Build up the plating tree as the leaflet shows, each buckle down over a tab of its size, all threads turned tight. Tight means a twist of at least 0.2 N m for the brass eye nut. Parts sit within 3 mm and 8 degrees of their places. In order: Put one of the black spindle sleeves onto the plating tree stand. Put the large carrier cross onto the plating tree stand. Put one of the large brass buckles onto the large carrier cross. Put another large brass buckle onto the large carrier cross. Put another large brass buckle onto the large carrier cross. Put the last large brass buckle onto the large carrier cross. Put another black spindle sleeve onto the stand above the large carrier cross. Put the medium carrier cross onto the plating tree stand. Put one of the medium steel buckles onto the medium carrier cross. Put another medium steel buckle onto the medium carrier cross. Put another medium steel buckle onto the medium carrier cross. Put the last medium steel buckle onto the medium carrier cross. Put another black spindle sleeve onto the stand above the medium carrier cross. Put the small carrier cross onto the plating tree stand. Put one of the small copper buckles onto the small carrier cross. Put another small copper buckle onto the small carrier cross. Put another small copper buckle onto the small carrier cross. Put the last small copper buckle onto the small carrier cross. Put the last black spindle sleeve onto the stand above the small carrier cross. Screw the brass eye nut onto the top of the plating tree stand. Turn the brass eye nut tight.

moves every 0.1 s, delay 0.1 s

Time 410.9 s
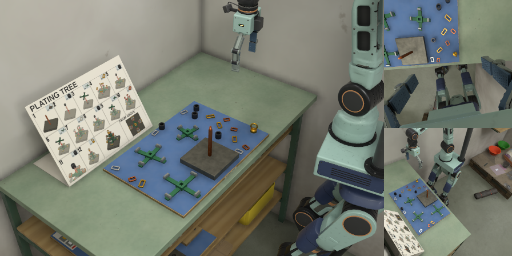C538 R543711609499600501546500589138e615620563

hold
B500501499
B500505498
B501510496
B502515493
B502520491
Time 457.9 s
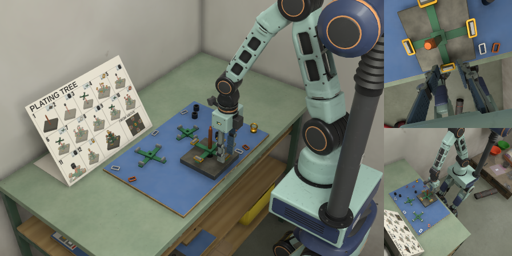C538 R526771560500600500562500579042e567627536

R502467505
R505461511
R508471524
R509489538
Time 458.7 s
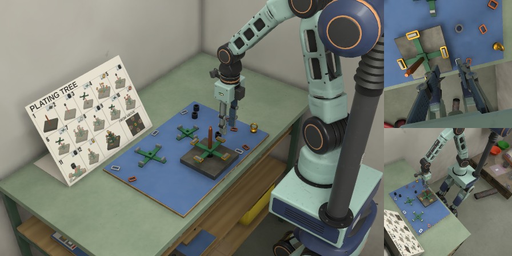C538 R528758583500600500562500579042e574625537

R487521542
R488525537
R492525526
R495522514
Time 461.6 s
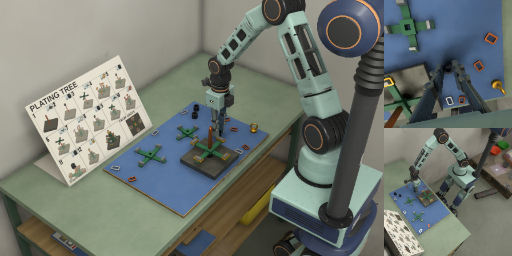C538 R523778602499600501562500579021e562642561

R498458493500498500500
R497455489
R495456483499498500500
R493459476
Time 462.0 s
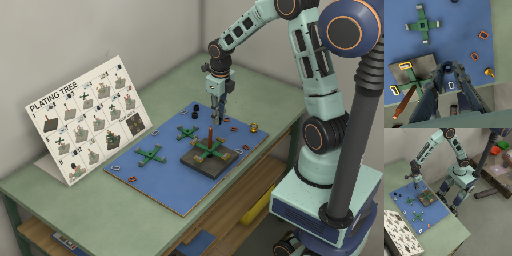C538 R522760598499600501560500580021e568634552

R492463471499498499500
R490468467500498499500
R489472464500498500500
R490477461499498500500
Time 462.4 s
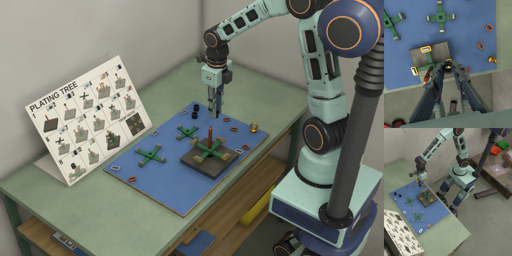C538 R518746587499600502558499581021e573626538

R490482462
R492495472
R495507483
R498509493
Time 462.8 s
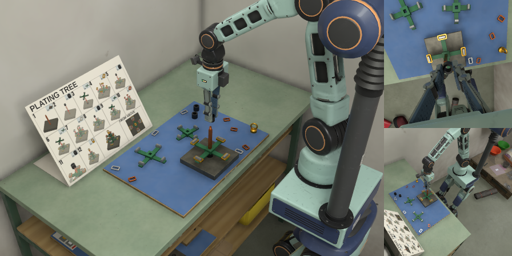C538 R514739571499600501557499582021e575623528

hold
hold
hold
hold
R500504500
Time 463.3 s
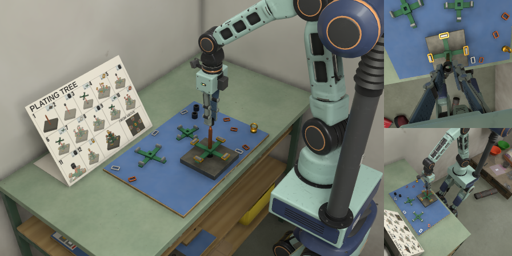C538 R514741570499600501557500582021e575623528

R500508500
R500510500
R500510500
R500511500
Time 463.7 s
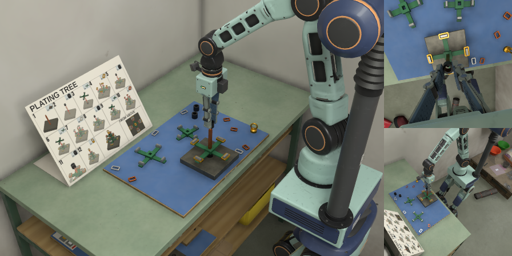C538 R514744570499600501556500583021e574623530

R500512500
R500514500
R500516500
R500519500
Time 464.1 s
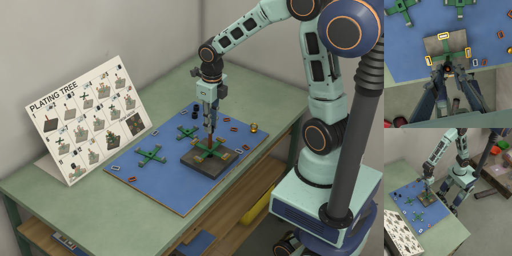C538 R514750570499600501557500582021e572624532

R500522500
R500523500
R500523500
R500521500
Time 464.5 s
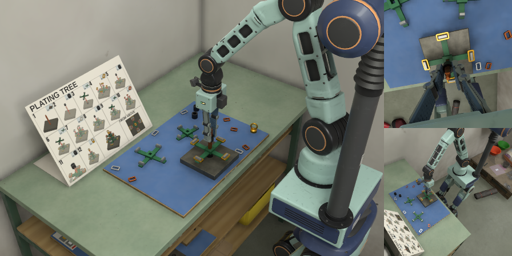C538 R513759570499600500557500582021e567627537

R500518500
R500513500
R500508500
R500504500
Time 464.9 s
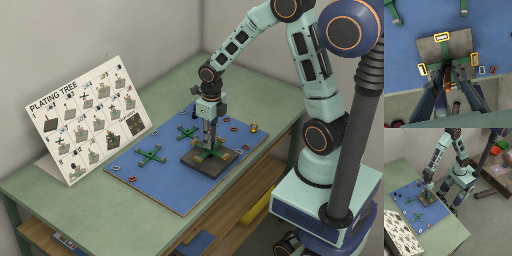C538 R513767570499600500557500582021e563630541

hold
hold
R500500500500500500518
hold
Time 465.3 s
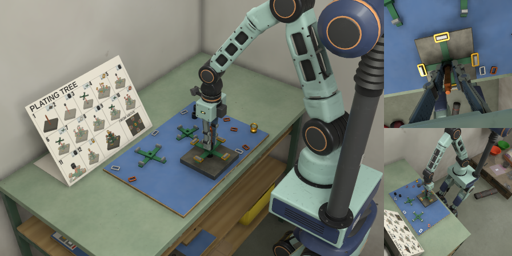C538 R513768570499600501557500582021e563630541

hold
hold
R500498500
R500488500
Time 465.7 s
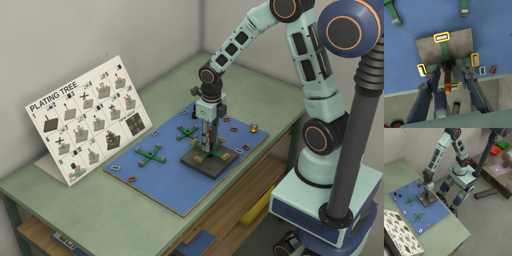C538 R513768570499600501557500583039e563630541

R500475500
R500461500
R499452500
R495449501
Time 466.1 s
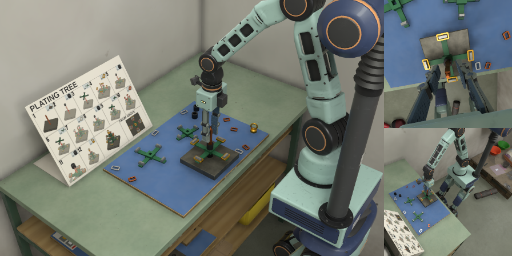C538 R513755570499600501557500582040e568626536

R488453502
R471475503499499499500
R456498504500498499500
R450516504500498499500
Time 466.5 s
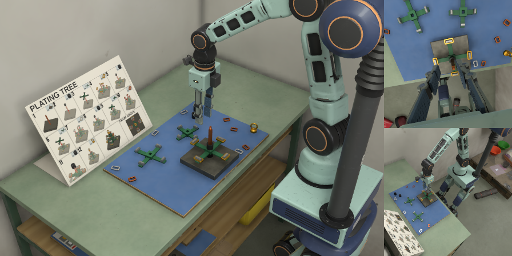C538 R505739571499600501556500583040e572624530

R451524504500498500500e464523530
R454529504500498501500
R455532505500498501500
R455534504
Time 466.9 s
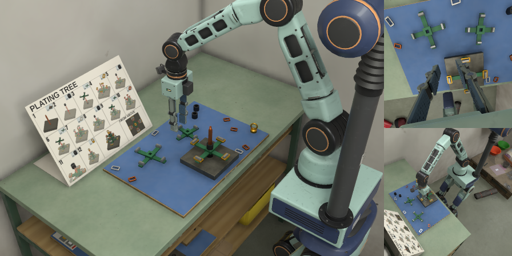C538 R487748573500600500554500584039e556633542

R456535503501498501500
R460536504501498501500
R464537503
R474533503500499501500
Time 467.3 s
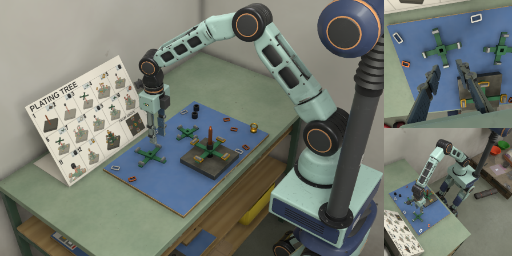C538 R467764575501600500551500586039e540648549

R485526501
R494515501
hold
R500500500501500501500
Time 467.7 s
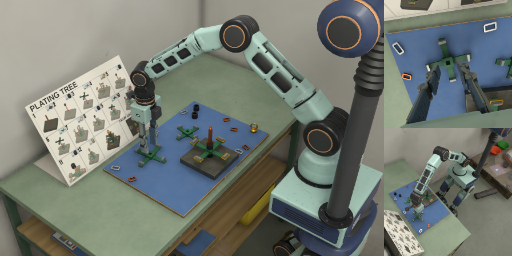C538 R461773575500600500551500586039e532658552

hold
hold
R500507500
R500513500
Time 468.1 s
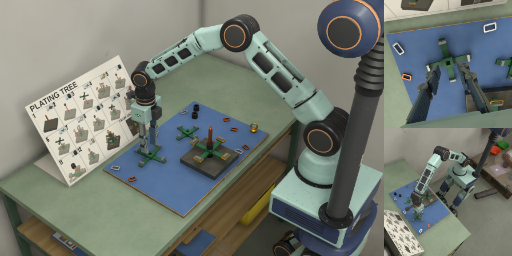C538 R461773575499600501551500586040e532657552

R500516500
R500514500
R500512500
R500508500
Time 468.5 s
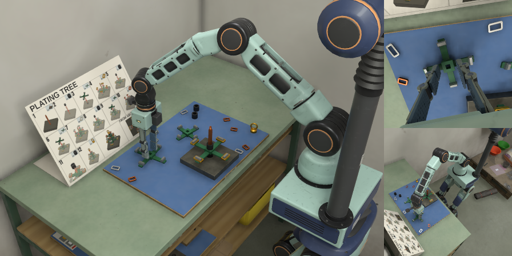C538 R461780575499600501551500586040e530660552

R500503500
hold
R500500500
hold
R500500500500500500481
hold
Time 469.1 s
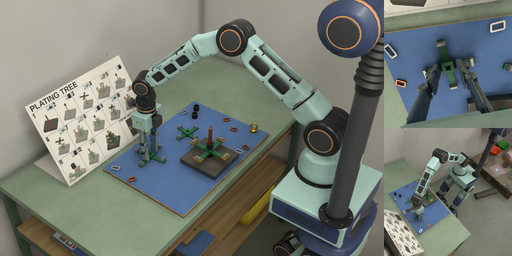C538 R461781575499600501551500586039e530661553

hold
hold
hold
hold
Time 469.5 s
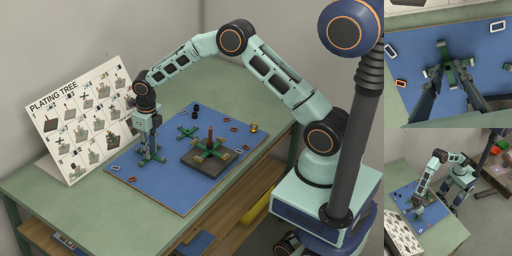C538 R461781575499600501551500586027e530661553

R500499500
R502490500500500500504
R505478500
R514466499500501500500
R524460498500502500500
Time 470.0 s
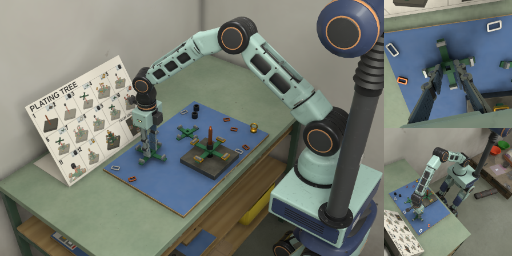C538 R462777575499600501551500586027e532658552

R531459497500503500500
R535462497499503499500
R537465496499503499500
R538466497499503499500
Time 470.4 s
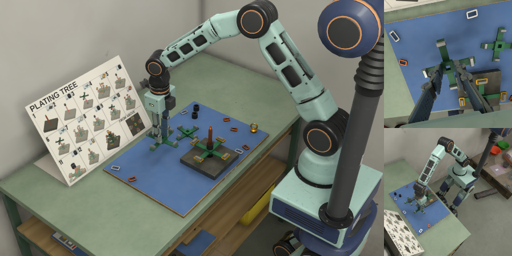C538 R472762574498600501553500585027e544643547

R540466497500503499500
R540468496500503499500
R541469496500503499500
R542471496499503499500
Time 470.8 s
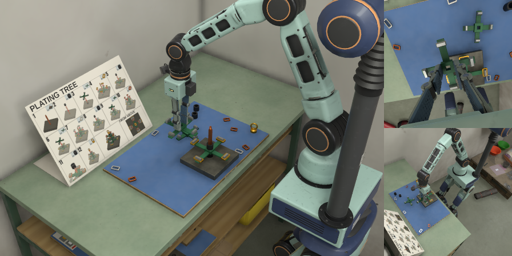C538 R491746572498600501558500582027e560630539

R544479496499503499500
R543489496499503499500
R530503497
R514514499500501499500
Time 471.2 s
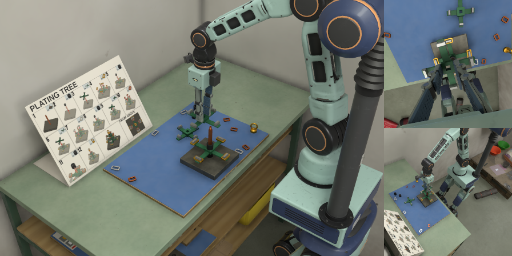C538 R510737570498600501561500579027e574623528

R504512500
R501504500
hold
hold
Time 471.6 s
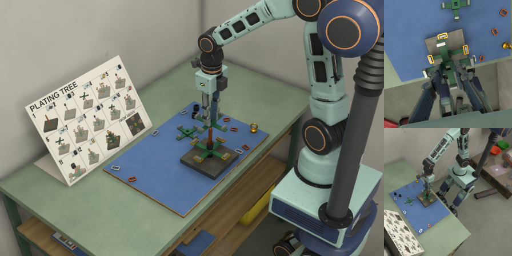C538 R514741570499600501562500579027e574623528

R500503500
R500507500
R500510500
R500510500
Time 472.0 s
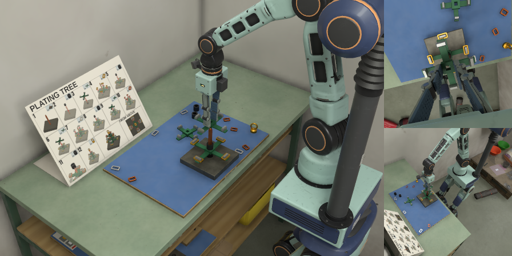C538 R514743570499600501562500579027e574623529

R500510500
R500511500
R500513500
R500516500
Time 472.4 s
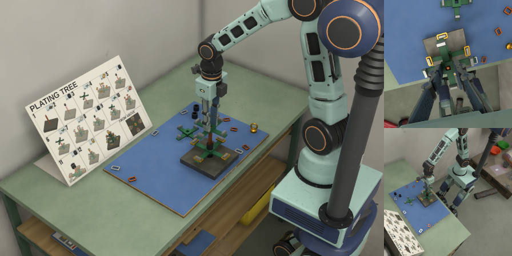C538 R513748570499600501562500579027e572624531

R500520500
R500521500
R500520500
R500517500e493506512
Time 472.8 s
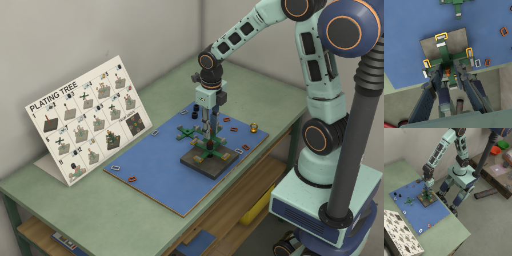C538 R513756570499600501562500579027e568626535

R500512500
R500508500
hold
hold
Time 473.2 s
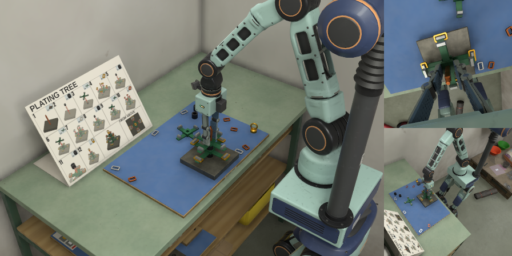C538 R513762570499600501562500579027e566628539

R500501500500500500514
hold
hold
R500500500
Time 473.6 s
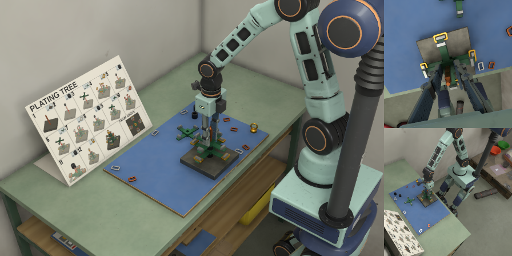C538 R513763570499600501562500579033e565628539

R500498500
R500489500
R500478500
R499465501
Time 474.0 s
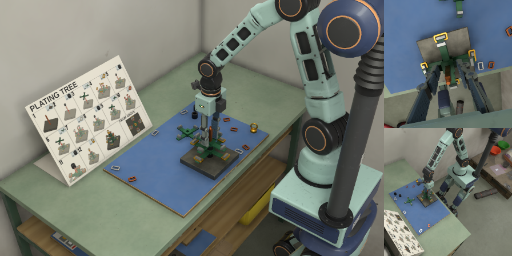C538 R513761570499600501562500579042e566628538

R495459504
R481472514500499500500
R467492524500498499500
R460508529499498499500
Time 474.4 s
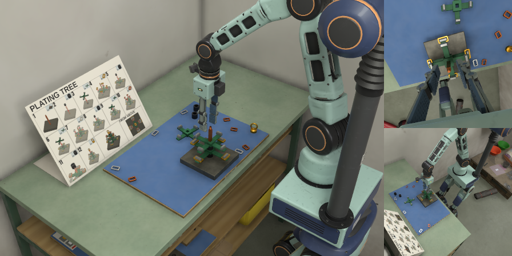C538 R512747572499600501561500579041e570625534

R460514529500497500500
R462518529500497501500
R462520528500498501500
R462522528501498501500
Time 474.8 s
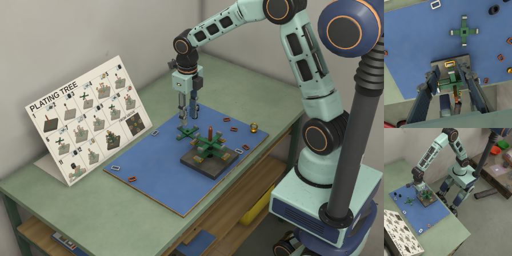C538 R493751585500600500558500582041e557635547

R463522528501497501500
R463524528501497501500
R463526527501497501500
R465528525
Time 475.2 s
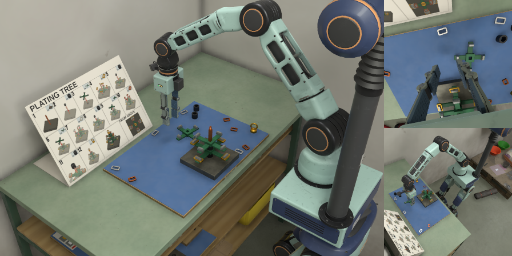C538 R479759596500600500555500583041e544650558

R470528523501498501500
R479526517
R488522509
R494513503
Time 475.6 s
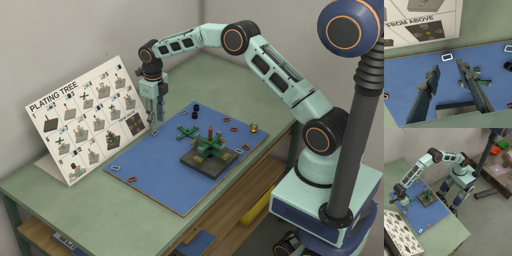C538 R465772607500600500553500585041e534668564

hold
hold
hold
R500506501
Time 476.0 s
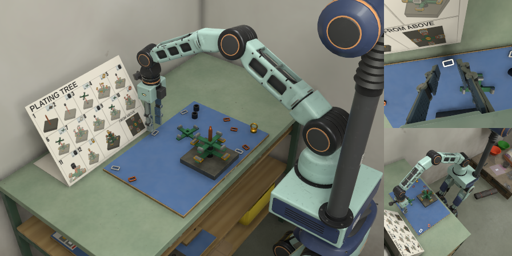C538 R463775608500600501553500585041e532671565

R501513500
R501516500
R500514500
R499511500
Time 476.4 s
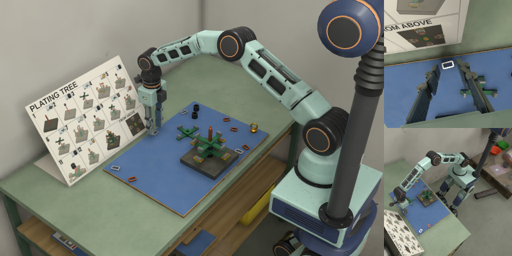C538 R464779608500600501553500585041e532673565

R500508500
hold
hold
hold
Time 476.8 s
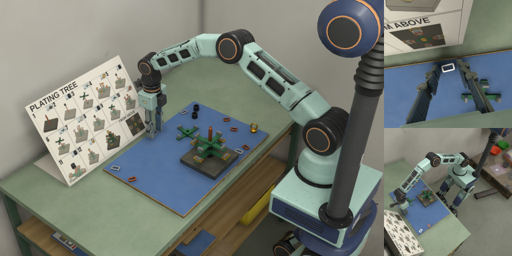C538 R463783608499600501553500585041e531675566

hold
R500500500500500500481
hold
hold
hold
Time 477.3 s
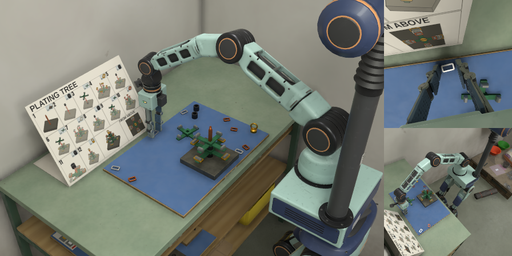C538 R464783608499600501553500585031e531675566

hold
hold
R500499500
R501490499e505494502
R504480497
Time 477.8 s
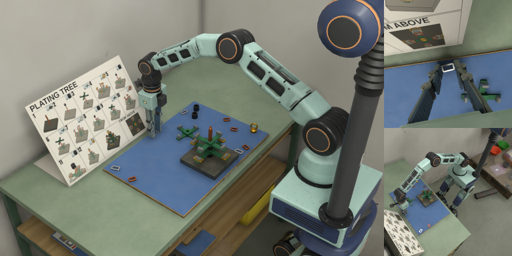C538 R463783608499600501553500585029e531675566

R513472491500501500500
R522468484500502500500
R529468478499503500500
R533472476499503499500
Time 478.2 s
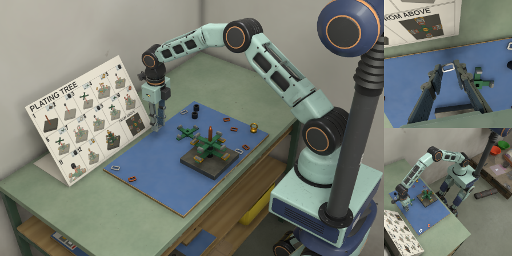C538 R469772604499600502554499584029e537662563

R534477475499503499500
R535479474499503499500
R536480473499503499500
R536482473499503499500
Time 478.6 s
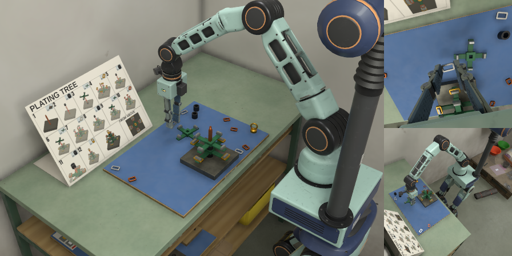C538 R481762595498600501557500582029e549645555

R536486473499503499500
R535491474499503499500
R526501481
R515508489
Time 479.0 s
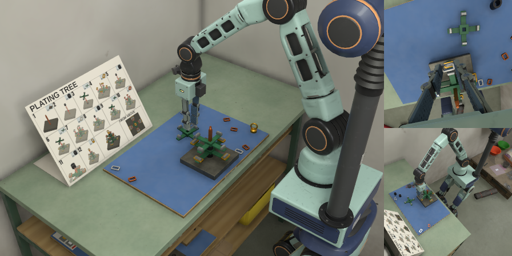C538 R499755581499600501561500579029e560632545

R506508495
hold
hold
hold
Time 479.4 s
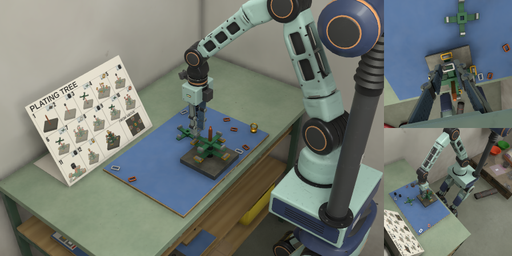C538 R503757578499600501562500579029e562631544

R500504501
R500508501
R499509500
R499508500
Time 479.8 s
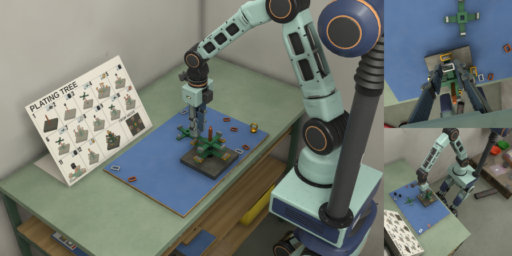C538 R503760579500600500562500579029e561632544

R500507500
R500506500
R500504500
hold
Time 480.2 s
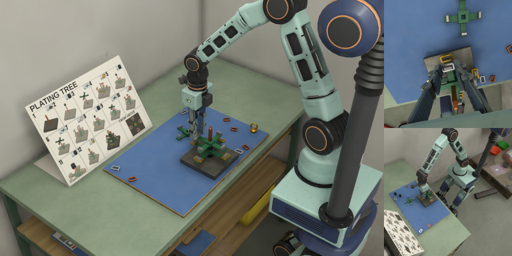C538 R503762579499600500562500579029e559633546

hold
R500500500500500500513
hold
hold
hold
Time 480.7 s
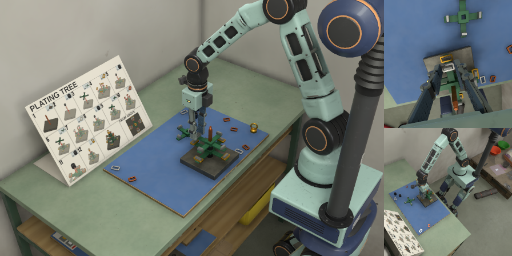C538 R503763579499600501562500579035e559633546

R500498500
R500489501
R499480505
R496476519500502500500
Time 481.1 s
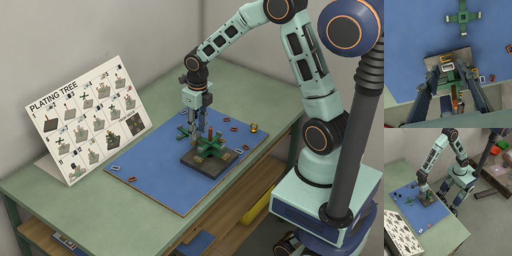C538 R503762579499600500562500579042e560633545

R492478534500505500500
R491490545500506500500
R491502549500506500500
R490510549500506500500
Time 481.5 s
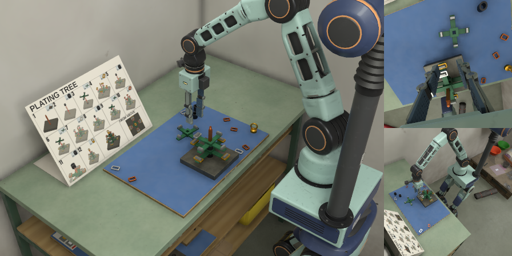C538 R500752592499600501566500575042e560634548

R490514549500506500500
R490516548501505500500
R490517548501505500500
R490519546501506501500
